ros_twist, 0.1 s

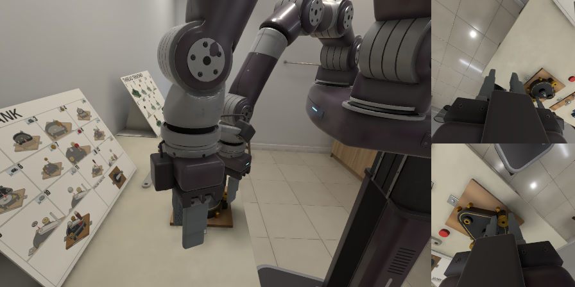R 339 197 52, 0 0 -100, -92 39 0, 24. L 355 436 157, 1 1 -100, 64 -77 0, 34. Base. Camera 273 661 387, 20 -90 -38, -97 -24 7

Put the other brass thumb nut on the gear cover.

right_twist: {linear: {x: 0.000, y: 0.000, z: 0.000}, angular: {x: -0.01, y: 0.01, z: 2.03}}
right_gripper: {position: 0.034}
left_twist: {linear: {x: 0.000, y: 0.000, z: 0.000}, angular: {x: 0.00, y: 0.00, z: 0.00}}
left_gripper: {position: 0.034}
cmd_vel: {linear: {x: 0.000, y: 0.000}, angular: {z: 0.00}}
